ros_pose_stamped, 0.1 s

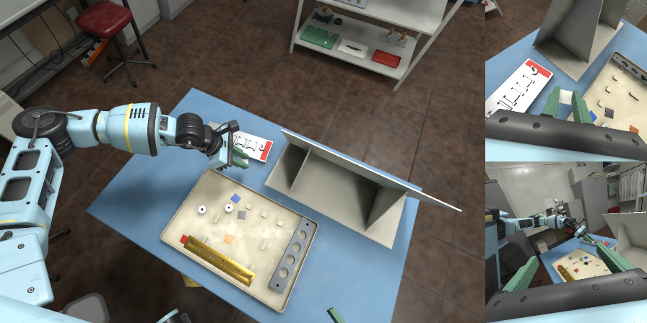R 422 -40 289, 2 100 -7, 100 -2 -4, 110. L 571 372 96, 56 -37 -74, -55 -84 0, 24. Base. Camera 364 67 783, 26 39 -88, 84 -54 1
right_pose: {position: {x: 0.4223, y: -0.0402, z: 0.2890}, orientation: {x: -0.533, y: -0.501, z: -0.476, w: 0.488}}
right_gripper: {position: 0.1100}
left_pose: {position: {x: 0.5709, y: 0.3718, z: 0.0956}, orientation: {x: 0.894, y: -0.265, z: 0.345, w: 0.105}}
left_gripper: {position: 0.0239}
base: {forward: 0.0000, left: 0.0000, turn_left: 0.000}

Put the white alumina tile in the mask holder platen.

right_pose: {position: {x: 0.4224, y: -0.0403, z: 0.2890}, orientation: {x: -0.532, y: -0.501, z: -0.476, w: 0.488}}
left_pose: {position: {x: 0.5996, y: 0.3921, z: 0.0936}, orientation: {x: 0.870, y: -0.336, z: 0.337, w: 0.128}}
left_gripper: {position: 0.0012}
base: {forward: 0.0001, left: 0.0000, turn_left: 0.000}
